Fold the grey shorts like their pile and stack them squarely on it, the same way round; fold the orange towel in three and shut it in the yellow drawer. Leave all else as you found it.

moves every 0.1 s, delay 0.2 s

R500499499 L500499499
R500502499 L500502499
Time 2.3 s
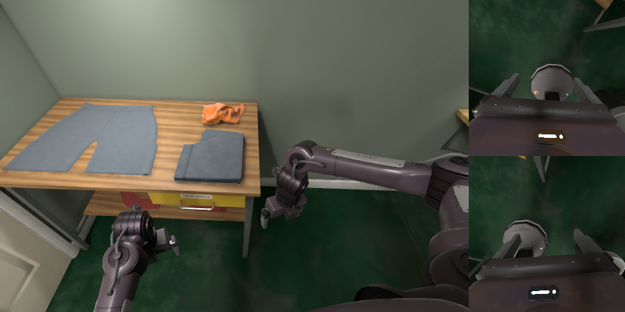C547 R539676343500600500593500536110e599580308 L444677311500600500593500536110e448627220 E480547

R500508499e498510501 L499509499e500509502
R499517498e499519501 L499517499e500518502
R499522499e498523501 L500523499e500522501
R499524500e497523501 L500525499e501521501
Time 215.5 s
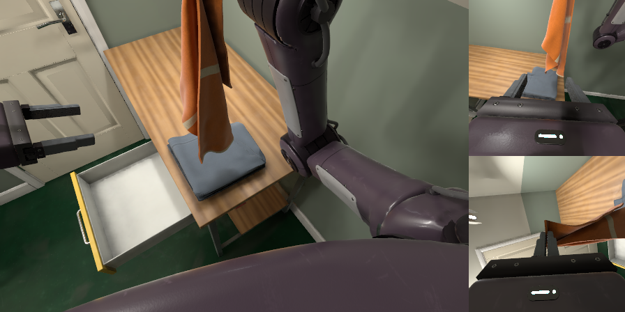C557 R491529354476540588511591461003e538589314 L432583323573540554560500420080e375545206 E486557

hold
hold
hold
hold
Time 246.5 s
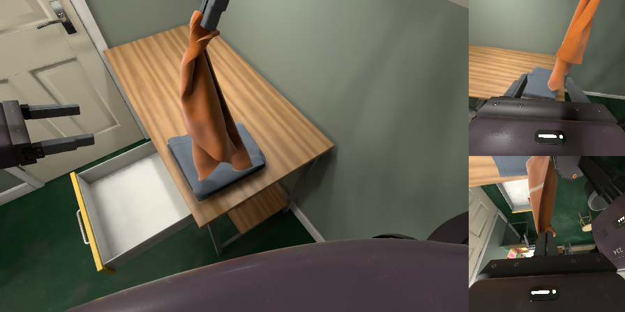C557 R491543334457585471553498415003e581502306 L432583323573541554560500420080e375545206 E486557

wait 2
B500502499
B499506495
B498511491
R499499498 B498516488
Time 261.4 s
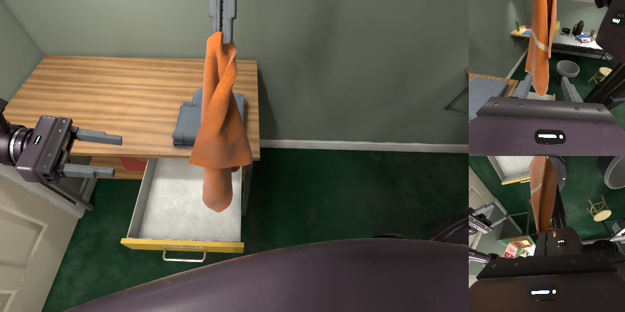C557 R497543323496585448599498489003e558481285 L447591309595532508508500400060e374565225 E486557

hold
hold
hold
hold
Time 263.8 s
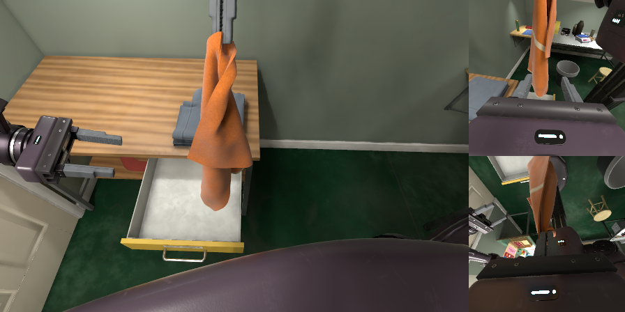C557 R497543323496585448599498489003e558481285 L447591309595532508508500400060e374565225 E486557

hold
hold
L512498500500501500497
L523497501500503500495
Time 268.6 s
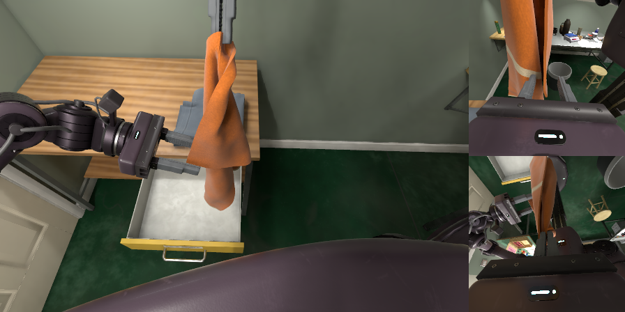C557 R497543323496585448599498489003e558481285 L486593310595532492492500400044e384581248 E486557

hold
hold
hold
hold
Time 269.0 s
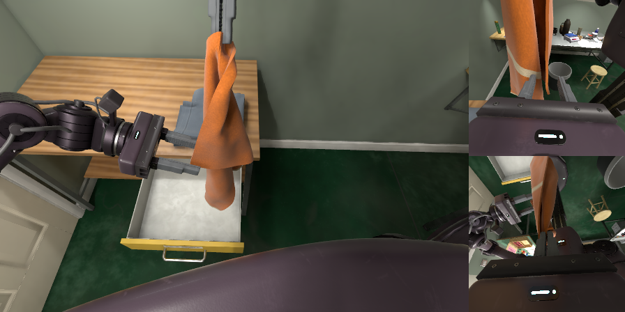C557 R497543323496585448599498489003e558481285 L486593310595532492492500400044e384581248 E486557

hold
hold
hold
hold
hold
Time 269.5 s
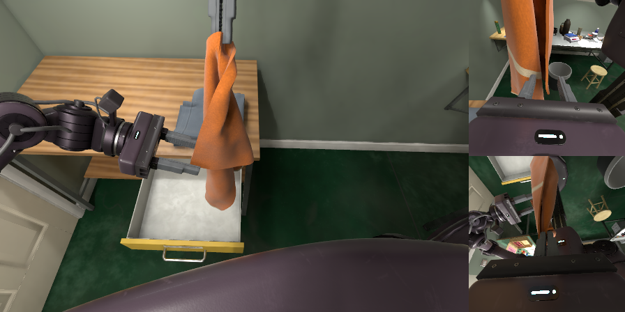C557 R497543323496585448599498489003e558481285 L486593310595532492492500400044e384581248 E486557

hold
hold
hold
hold
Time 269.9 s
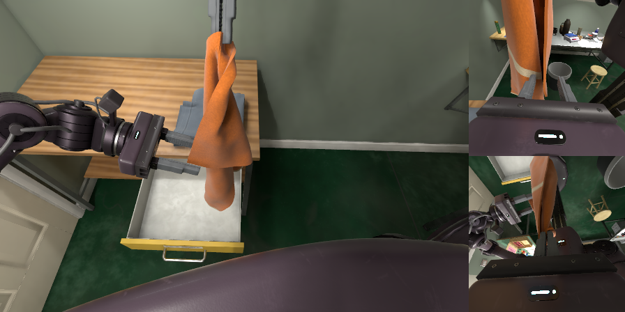C557 R497543323496585448599498489003e558481285 L486593310595532492492500400044e384581248 E486557

hold
hold
hold
hold
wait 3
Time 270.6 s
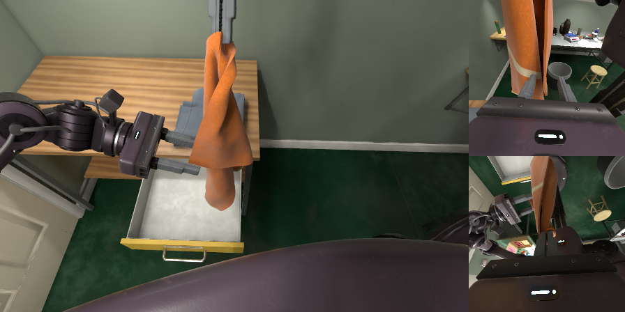C557 R497543323496585448599498489003e558481285 L486593310595532492492500400044e384581248 E486557

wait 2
L502500498500500500496
L503500498500500500490
L504500499
L503500499
hold
L501499499500500500494
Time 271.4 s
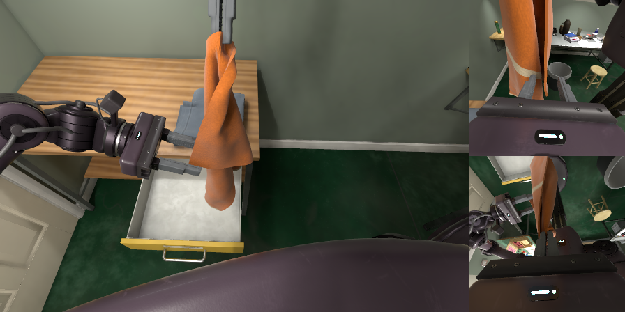C557 R497543323496585448599498489003e558481285 L487593310595532492492500400044e384581249 E486557

hold
L501500499500500500493
hold
hold
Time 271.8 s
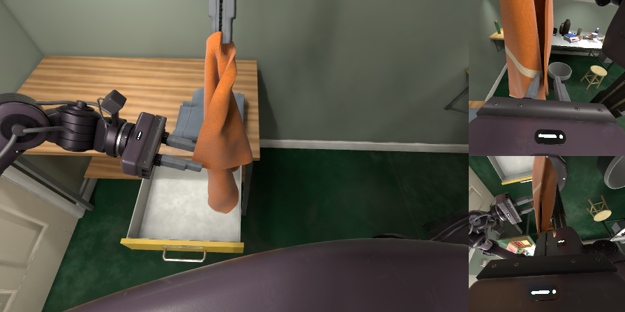C557 R497543323496585448599498489003e558481285 L487593310595531492492500400028e384581249 E486557

L501499499501500500493
hold
hold
hold
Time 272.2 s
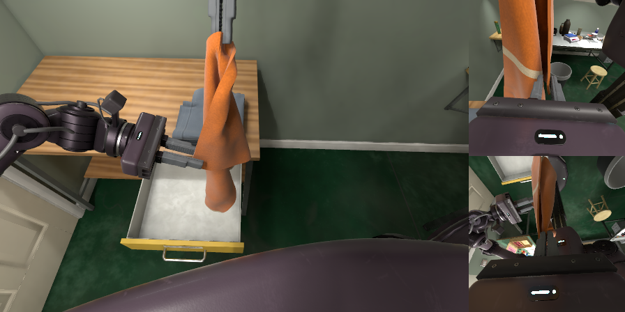C557 R497543323496585448599498489003e558481285 L487593310595531492492500400014e384581249 E486557

L501499498500500501494
hold
L502500499500500500500
L501500499500500500495
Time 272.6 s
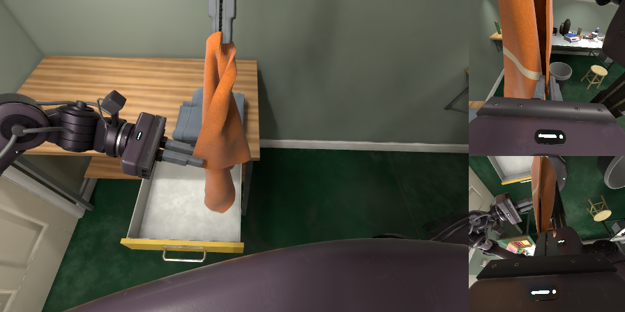C557 R497543323496585448599498489003e558481285 L487593310594532492492500400007e384581249 E486557

hold
L501499499
hold
hold
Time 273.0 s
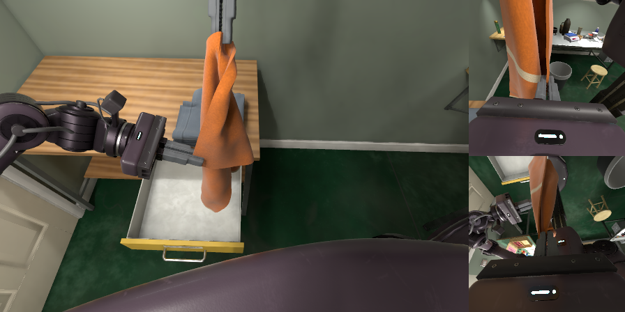C557 R497543323496585448599498489003e558481285 L487593310594532492492500400003e384581249 E486557

hold
hold
hold
hold
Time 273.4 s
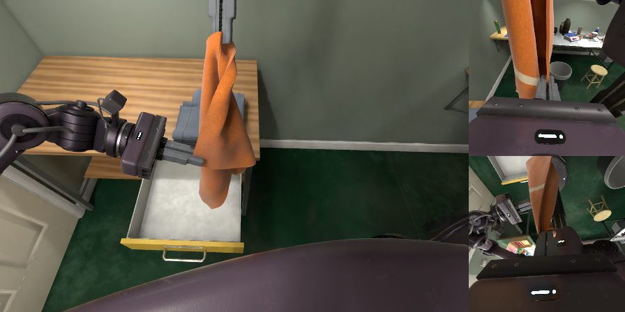C557 R497543323496585448599498489003e558481285 L487593310594532492492500400003e384581249 E486557

hold
hold
hold
hold
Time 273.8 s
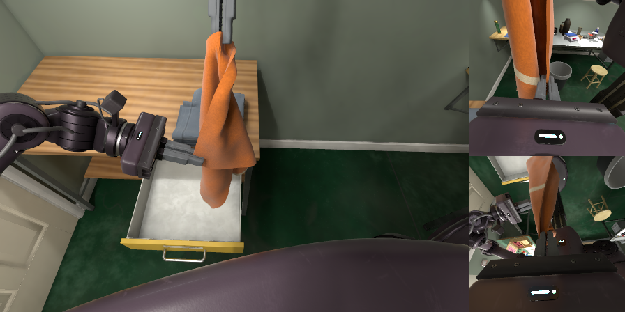C557 R497543323496585448599498489003e558481285 L487593310594532492492500400003e384581249 E486557

hold
hold
hold
hold
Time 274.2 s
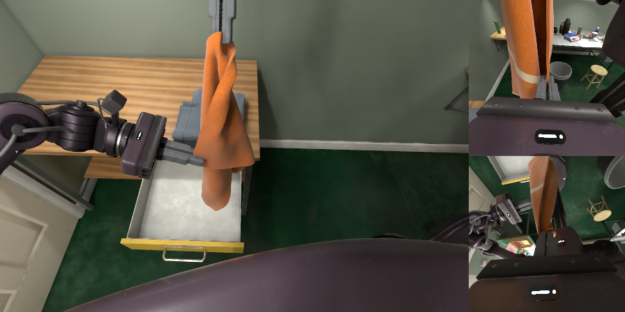C557 R497543323496585448599498489003e558481285 L487593310594532492492500400003e384581249 E486557

hold
hold
hold
hold
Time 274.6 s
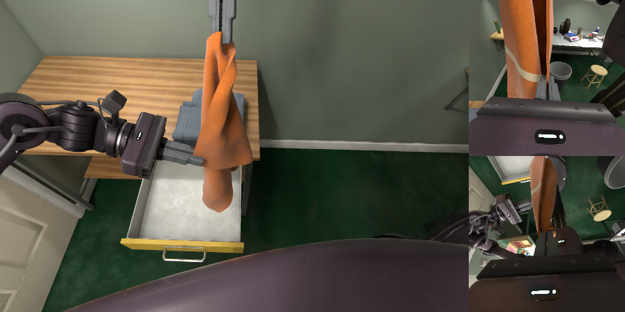C557 R497543323496585448599498489003e558481285 L487593310594532492492500400003e384581249 E486557

hold
hold
hold
hold
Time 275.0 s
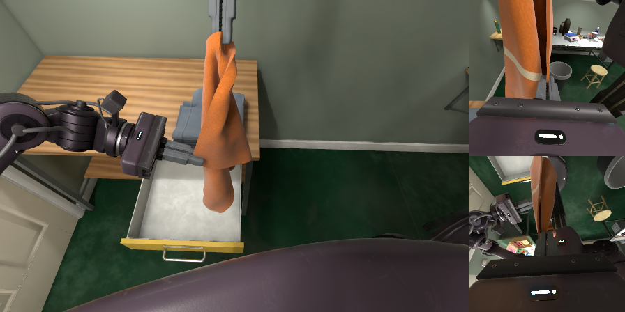C557 R497543323496585448599498489003e558481285 L487593310594532492492500400003e384581249 E486557

hold
hold
hold
hold
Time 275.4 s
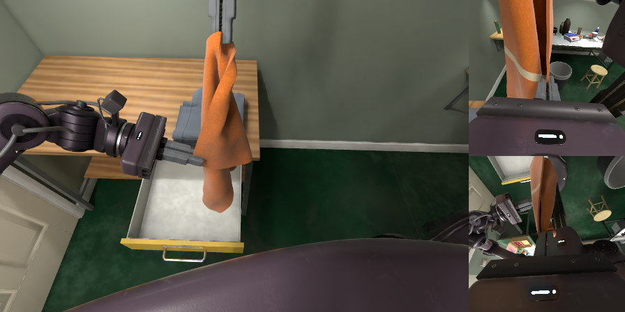C557 R497543323496585448599498489003e558481285 L487593310594532492492500400003e384581249 E486557

hold
hold
hold
hold
